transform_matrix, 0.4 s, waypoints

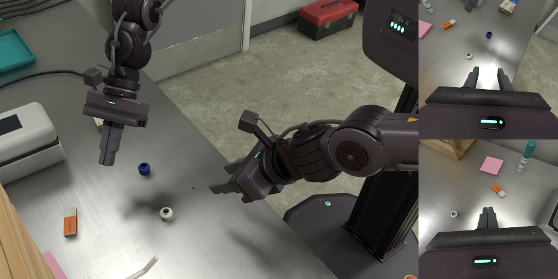R 677 -210 96, 52 41 -75, 59 -81 -3, 1. L 520 -48 99, 29 -64 -71, -91 -42 0, 42. Camera 797 323 653, -39 -59 -70, -83 55 0
right matrix: 0.617 0.587 0.524 0.677 0.425 -0.809 0.405 -0.210 0.662 -0.028 -0.749 0.096; gripper: 0.001
left matrix: 0.299 -0.908 0.293 0.520 -0.643 -0.418 -0.641 -0.048 0.705 0.003 -0.709 0.099; gripper: 0.042

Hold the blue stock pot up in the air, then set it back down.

right matrix: 0.410 0.844 0.346 0.647 0.608 -0.536 0.586 -0.227 0.680 -0.030 -0.733 0.115; gripper: 0.000
left matrix: 0.298 -0.908 0.293 0.544 -0.643 -0.418 -0.642 -0.098 0.705 0.003 -0.709 0.083
